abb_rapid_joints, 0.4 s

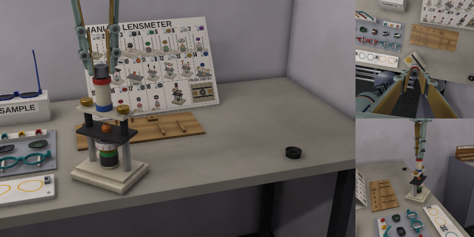R joints -26 27 109 0 44 141, 647 309 283, 0 0 -100, 91 -42 -1, 30. Torso joints 203. Base. Camera 194 -435 547, 61 67 -42, 74 -67 -1
MoveAbsJ [-26.5,26.8,109.4,0.4,43.9,141.1], vmax, fine, tool0;
g_MoveTo 30.0;
Set_torso [202.6];
Set_base [0.0,0.0,0.0];

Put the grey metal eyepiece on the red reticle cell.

MoveAbsJ [-26.8,27.2,109.9,-0.3,42.9,142.0], vmax, fine, tool0;
g_MoveTo 0.0;
Set_base [-0.1,0.2,0.0];
